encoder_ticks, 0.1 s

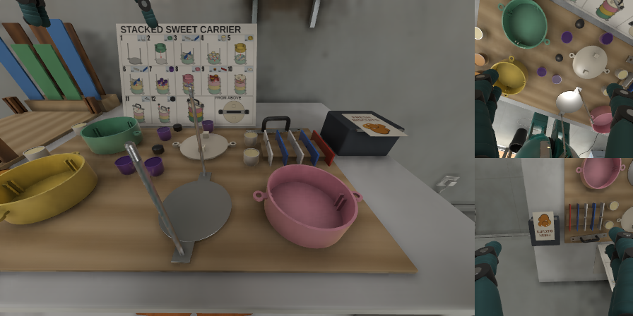R joints 112 72 -78 91 112 -102 -45, 465 -264 344, 0 0 -100, 0 100 0, 126, tips 0 -75 146, 12 74 147, -12 74 147. L joints 102 60 -76 82 -76 96 -23, 521 214 260, 0 0 -100, 36 -93 0, 126, tips 0 75 145, 12 -74 147, -12 -74 147. Torso joints 482. Base. Head 0 37. Camera 195 0 231, 80 0 -60, 0 -100 0
3321,2872,1164,3078,3322,888,1531,126,0,-75,146,12,74,147,-12,74,147,3211,2726,1185,2984,1181,3135,1781,126,0,75,145,12,-74,147,-12,-74,147,482,0,0,2048,2047,2471

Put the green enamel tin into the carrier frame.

3262,2911,1159,3209,3305,964,1592,126,0,-75,146,12,74,147,-12,74,147,3152,2741,1158,2964,1148,3080,1831,126,0,75,145,12,-74,147,-12,-74,147,483,0,0,2048,2047,2471
